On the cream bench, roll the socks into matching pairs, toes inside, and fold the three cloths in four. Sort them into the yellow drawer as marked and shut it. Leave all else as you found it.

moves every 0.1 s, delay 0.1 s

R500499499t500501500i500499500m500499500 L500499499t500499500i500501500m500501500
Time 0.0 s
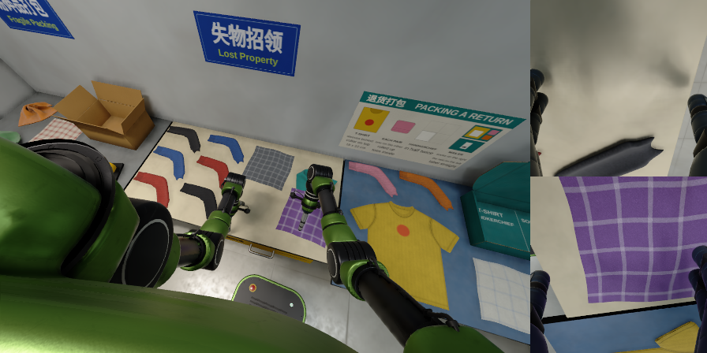C559 R549725339500600500536500593126t500425646i512574647m488574647e557643273 L466748344500600500464500407126t500575645i512426647m488426647e459654283 E521559

R502499498500502500500t500509500i500491500m500491500 L501498499500498500500t500491500i500509500m500509500
R504500496500506500500t500512500i500488500m500488500 L503497499500495500500t500488500i500512500m500512500
R507500494500511500500t500511500i500489500m500489500 L506496499500490500500t500489500i500511500m500511500
R510501493500516500500t500510499i500490499m500490499 L509494499500486500500t500489500i500511500m500511500
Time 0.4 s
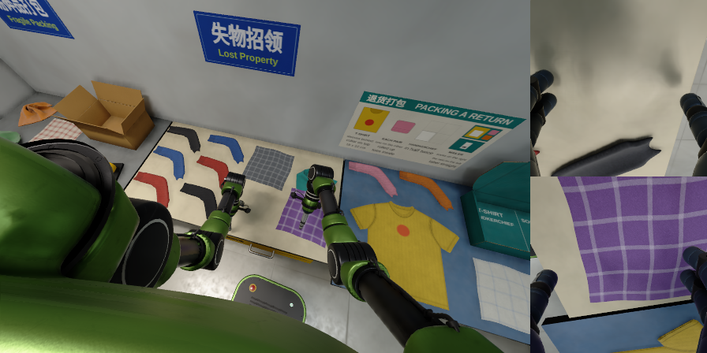C559 R549725338500600500540500592112t500435646i512564647m488564647e558643272 L467748344500600500467500406113t500566646i512436647m488436647e459654283 E521559

R513500492500519500500t500511500i500489500m500489500 L510493499500483500500t500489500i500511500m500511500
R514501491500520500500t500511500i500489500m500489500 L511492499500482500500t500489500i500511500m500511500
R514501491501520500500t500512500i500488500m500488500 L511492499500482500500t500489500i500511500m500511500
R513501491501520500500t500511500i500489500m500489500 L511493499500482500500t500489500i500511500m500511500
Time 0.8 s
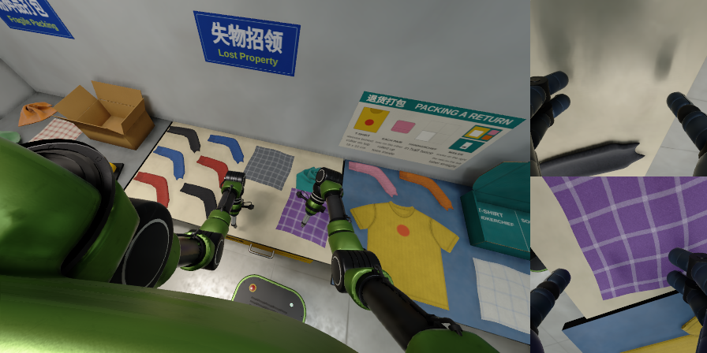C559 R554726336500600499560500580087t500447646i512551647m488551647e560646268 L470745344500600500487500401088t500553646i512448647m488448647e459654284 E521559

R513501492500520500500t500511500i500489500m500489500 L510493499500482500500t500489500i500511500m500511500
R513501491500521500500t500511500i500488500m500488500 L510492499500481500500t500489500i500511500m500511500
R513500492500521500500t500512500i500488500m500488500 L510492499500481499500t500489500i500512500m500512500
R513500491500521500500t500503500i500497500m500497500 L510492499500481499500t500499500i500501500m500501500
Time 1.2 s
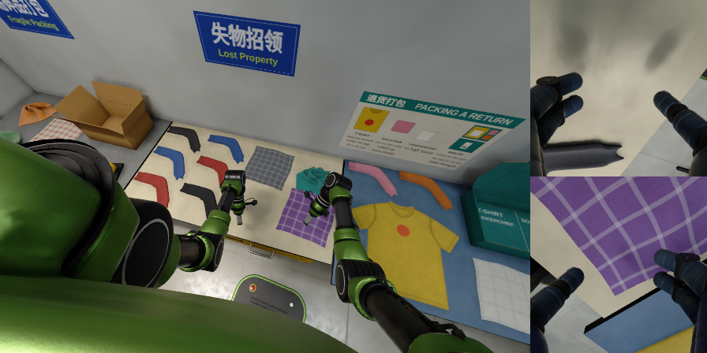C559 R558726333500600500578500563061t500460646i512538647m488538647e563648262 L474743344499600500510500400062t500540646i512461647m488461647e459654283 E521559

R513499492501520500500t500515497i500489498m500489498 L509491499501482500500t500490498i500508499m500508499
R512499490501520500500t500503499i500498499m500498499 L509490500500482500500t500495500i500504500m500504500
R513499490501520500500t500514497i500488498m500488498 L509490500500483500500t500490498i500508499m500508499
R514498489500520500500t500498501i500500501m500500501 L508490501500485499500t500479494i500517496m500517496
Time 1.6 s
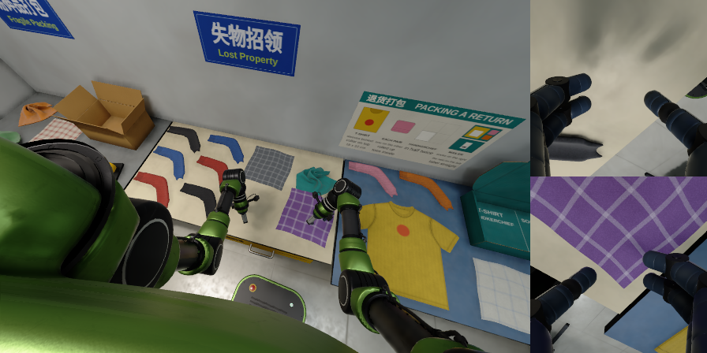C559 R562726330500600500591500541042t500471644i512530646m488530646e564651255 L477740344500600500532500405047t500532645i512468647m488468647e459655281 E521559

R515497488500521500500t500497501i500501501m500501501 L507490501501487500500t500494499i500505499m500505499
R516496487500521500500 L507490501500489500500t500506502i500497501m500497501
R517496486500521500500 L507490500500490500500
R517495486500520500500 L507489500500491499500
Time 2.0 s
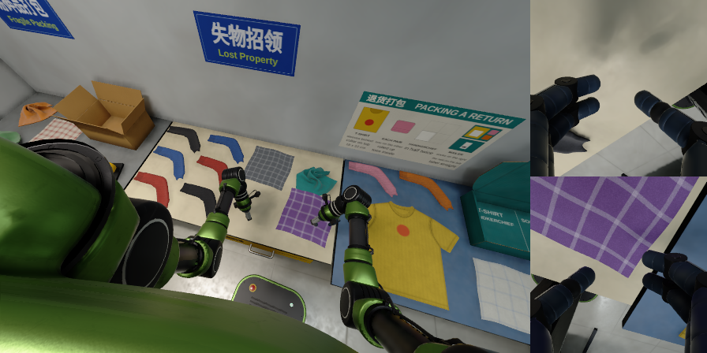C559 R568725327500600500599500517044t500469645i512530647m488530647e564653248 L480737345500600500546500411036t500526645i512473646m488473646e458655279 E521559

R516494486500520500500 L506489501500492500500
R516493485500520500500 L506488501500492500500t500501500
R516493485501520500500 L506488502500491500500
R516493485500520500500 L506488501500491499500
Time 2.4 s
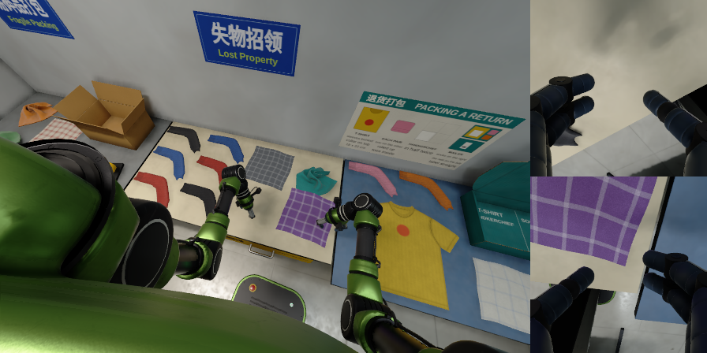C559 R574723322500600500600500492045t500468645i512530647m488530647e564655241 L482733346500600500555500417045t500532646i512470647m488470647e458655278 E521559

R516493485500521500500 L506488501501491500500
R516493486500521500500 L505488501500491500500
R516493485500521499500 L505488502500491500500
R516493485500520499500 L505488502500491500500
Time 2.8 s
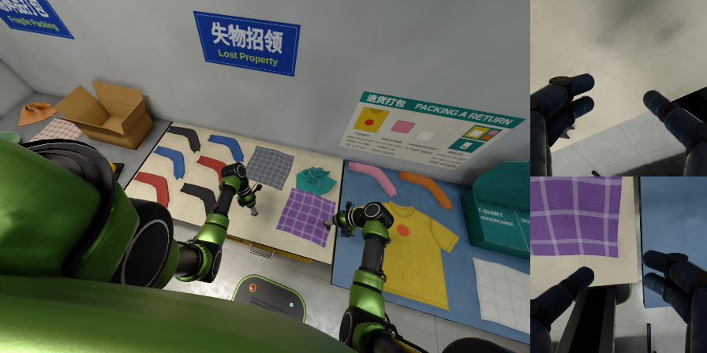C559 R580721317499600500594501467045t500468645i512530647m488530647e562656233 L484729346500600500565500424045t500532646i512470647m488470647e458656276 E521559

R516493485500520499500 L505488502500491500500
R515494485500520500500 L506488501500491500500
R516493486500521500500 L505487502500492500500
R516493486500521500500 L505487501500492499500
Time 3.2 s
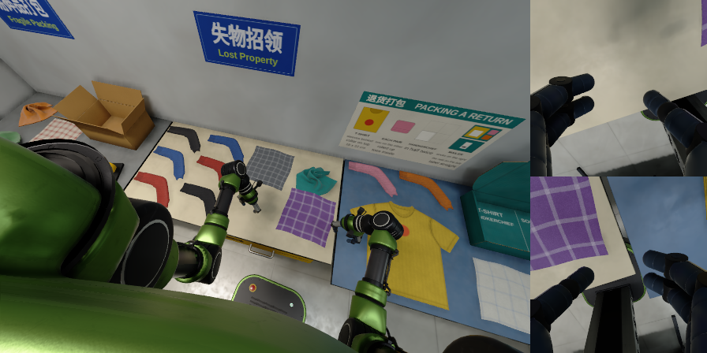C559 R585719312500600500583500445045t500468645i512530647m488530647e560656227 L486725347500600500573500431045t500532646i512470647m488470647e458656276 E521559

R516493485500520500500 L505487502501491499500
R516494485500520500500 L505488501501491500500
R516493485500520499500 L506488502500491500500
R515493485500521499500 L505488501500491500500
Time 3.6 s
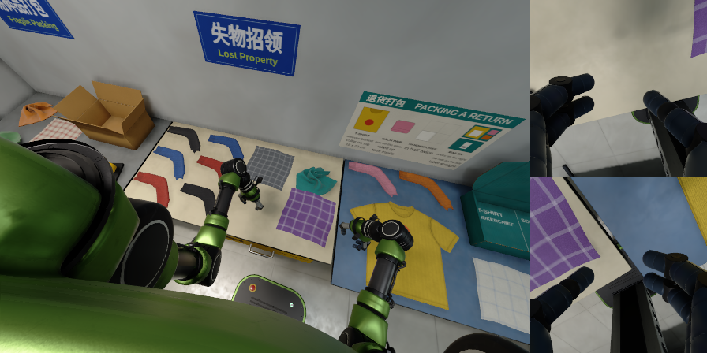C559 R591717307499600500567500426045t500468645i512530647m488530647e557656222 L488720348500600500579500439045t500532646i512470647m488470647e458656274 E521559

R516493486500521499500 L505488502500491500500
R516493486500520500500 L505488501500491500500
R516493486500520500500 L506488502500491500500
R515494485500520500500 L506488501500491500500
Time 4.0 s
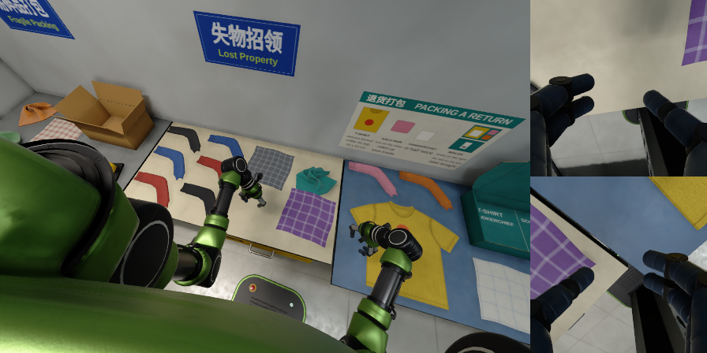C559 R597714303499600500546500411045t500468645i512530647m488530647e554656218 L490716349500600500586500448045t500532646i512470647m488470647e458656274 E521559

R514494487500518499500 L505489501500492500500
R511495489500515499500 L503491501500494500500
R507496492500510499500 L502493501
hold
